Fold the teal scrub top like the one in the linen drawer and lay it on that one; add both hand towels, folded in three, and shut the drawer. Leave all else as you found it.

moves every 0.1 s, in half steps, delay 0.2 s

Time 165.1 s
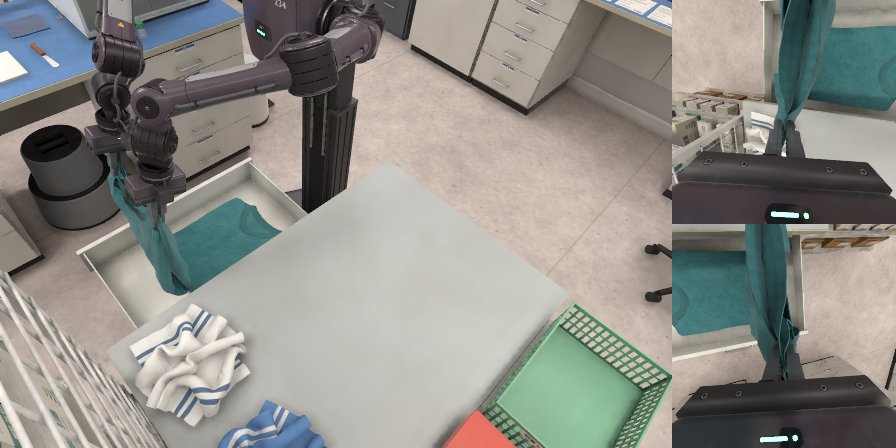C552 R384697435481597482428474435007e391601517 L416697400481597483572525565005e500608424

hold
hold
hold
hold
R498504495 L503504499
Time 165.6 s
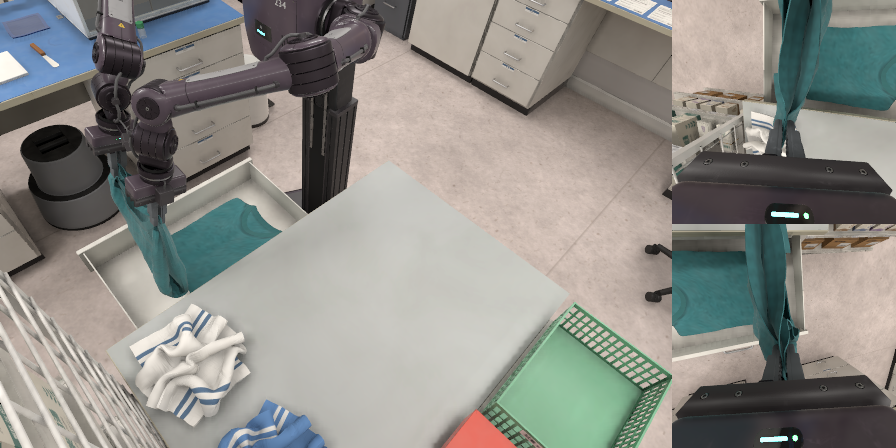C552 R385697434481597482428474435007e391601516 L416697400481597483572525565005e500608424

R494510486 L506512496
R492518480 L509520491
R493524479 L509522491
R495526482e508542475 L508524493
R499524488e505538480 L506526496
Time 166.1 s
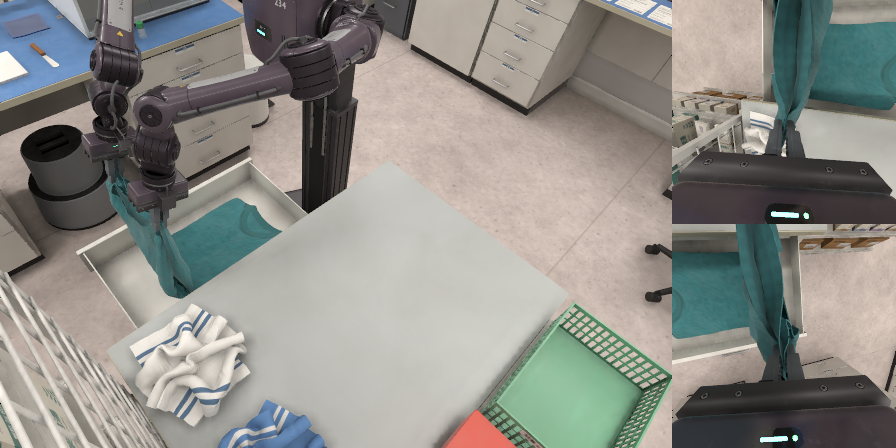C552 R383701430481597483428474435007e393605512 L418701398481597483572525565005e501610423

R500526500e505526485 L506526501499500502500
R504524506499500502500e502520492 L508524506496500503500
R512526512498500504500 L512526512
R518526518496500503500 L516526517498498504500
R523526522 L521526521498498504500e512508495
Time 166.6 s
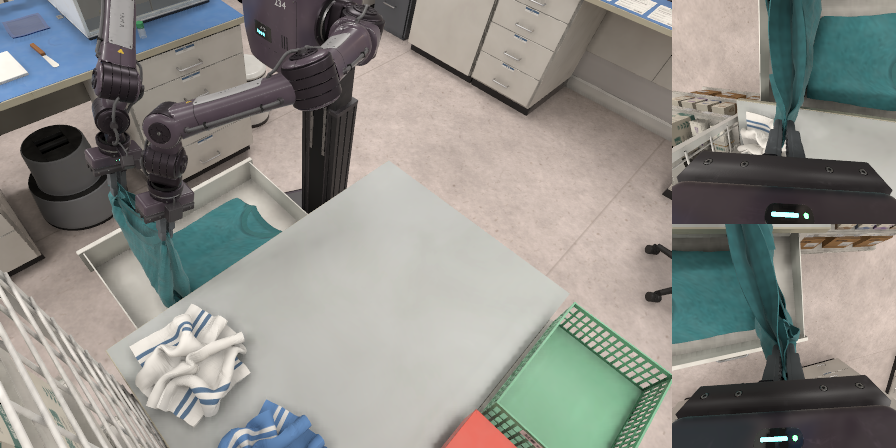C552 R384709429480596482429473435007e393611510 L420709398480596482572527564005e502614422

R523528525496500503500 L524528523
R525530526 L524530523496500503500
R525532526498500504500 L524532523
R528534525 L523532525498500504500
R529536527499498502500 L528534525498500504500
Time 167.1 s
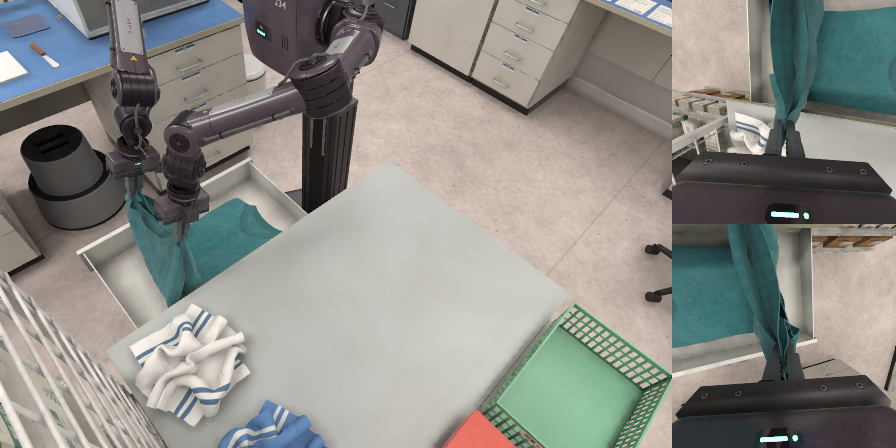C552 R390718435478595480429470436007e390614512 L425718403478596480571530564005e507617420

R530536530496498503500e485536508 L529538527496500503500
R532536534496500503500e489534504 L530538530496500503500
R532538536496500503500e497528496 L529538532
R535540533496500503500 L533538532498500504500
R536540535 L533540532e523536494
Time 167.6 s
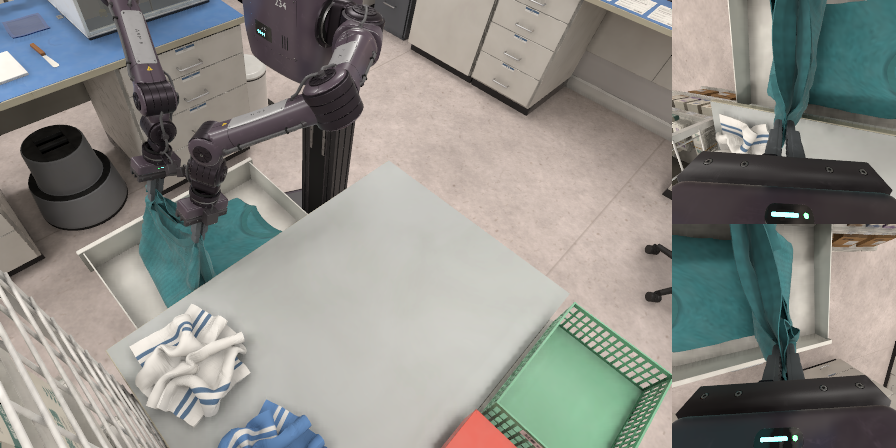C552 R398728443476594478430467436007e388620514 L433729411476595478570532564005e512621418

R536540535498500504500 L533540532496500503500e521540493
R536540535 L533540532496500503500
R536540535498500504500 L533540532496500503500
R534540535496500503500 L532540534496500503500e521538497
R534540535 L533538532498500504500e529544501
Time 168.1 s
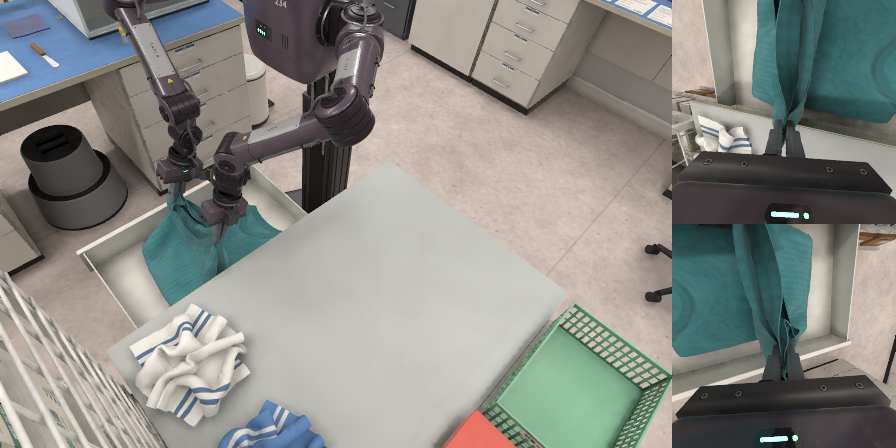C552 R408740452473593476431464437007e388627512 L442740419474593476569536563005e518630417

R534540535496500503500 L532538531498500504500e520532501
R537538534e504548500 L532538531e512526503
R536542535498500504500e505554504 L532542534496500503500e519538503
R533544536e512546497 L532542534e524542505
R536542535499500502500e514544498 L535542533498500504500e523538507
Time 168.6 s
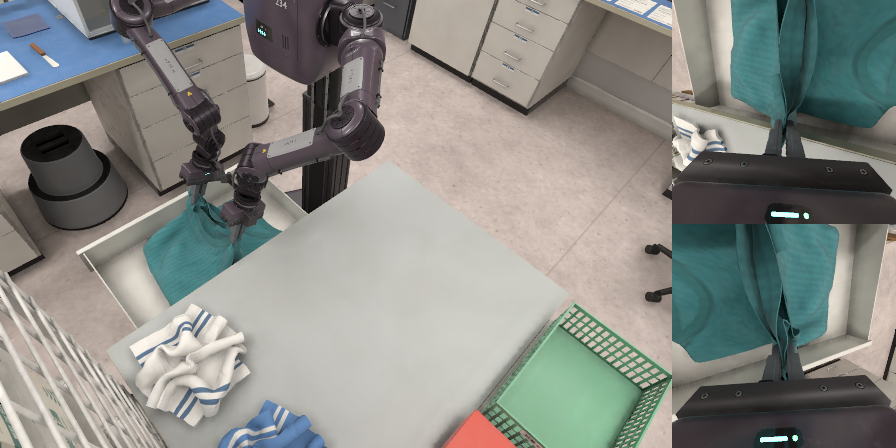C552 R418752461471592474432461438007e390639511 L451752428471592474568539562005e525640417

R537542534496500503500e509556509 L535542533498500504500e527540509
R536540535 L534540535496500503500e522538509
R534538535496500503500 L531538533496500503500e522536511
R533536532 L530536530e523534511
R532534531499500502500e515544510 L529534527498500504500e525532512
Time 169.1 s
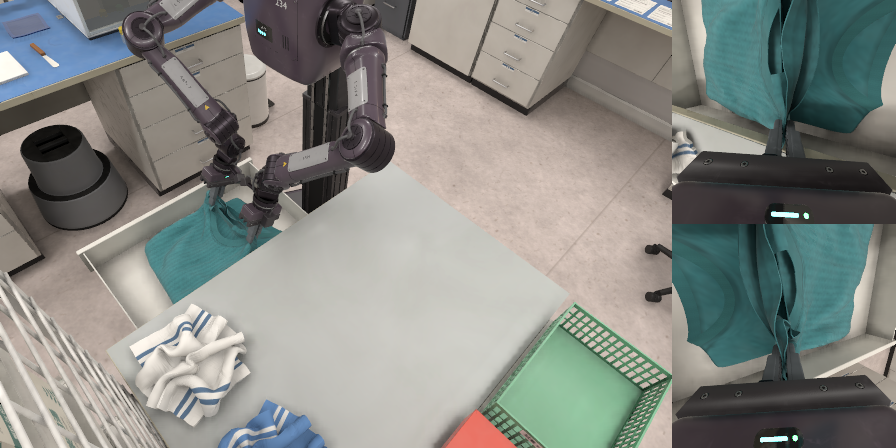C552 R428763470469591472433458439007e394652512 L460764436470591472568541561005e531650420

R529530527498500504500e509548518 L527530527e522530513
R523526527496500503500e512538512 L523526525496500503500e514524512
R521522526496500503500 L520520523496500503500e513522511
R521518521 L519518520498500504500e514522512
R520516519498500504500 L516516517498500504500e514520512
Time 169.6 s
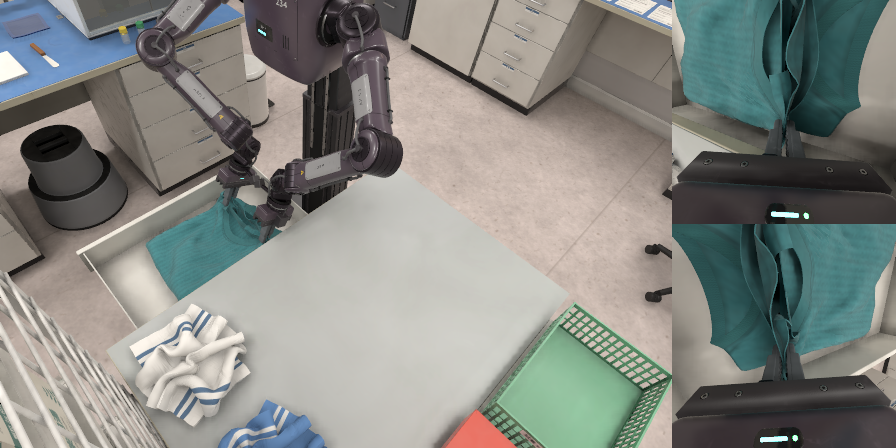C552 R435772477467590470434455440007e398662514 L467772443468590470567544560005e537658423

R516514517 L514514516496500503500e511518510
R513510515497500501500 L511508514496500503500e507514508
R506504510 L506504510e508508506
R504502506 L504502506
L501500503499500502500
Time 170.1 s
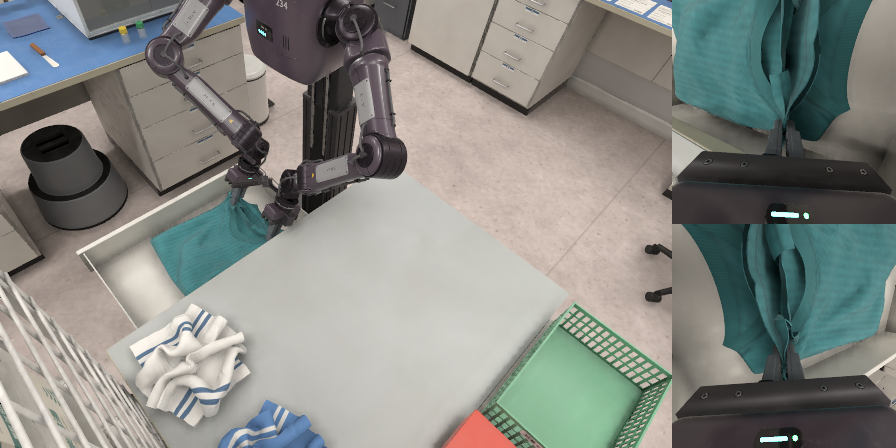C552 R439775481466588469434453441007e402666514 L471775446466589469566546560005e540662426

hold
hold
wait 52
R502498505 L503498504501500498500
R504498506504500497500 L505500507502500496500
R507500508504500495500 L511500510504500495500
